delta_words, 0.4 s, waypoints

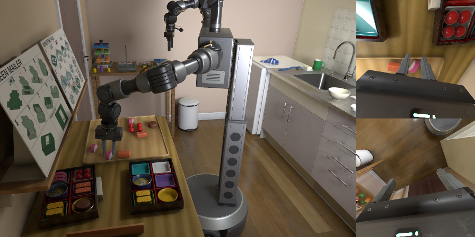R -51 405 2069, 0 100 0, -11 0 -99, 110. L -299 670 1037, -10 99 0, -99 -10 -3, 29. Base. Camera 753, 1 43 90, 100 -2 0

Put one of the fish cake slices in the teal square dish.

R right 0 L left 106 down 11 away 130 cw 6 tipleft 3 B500500500
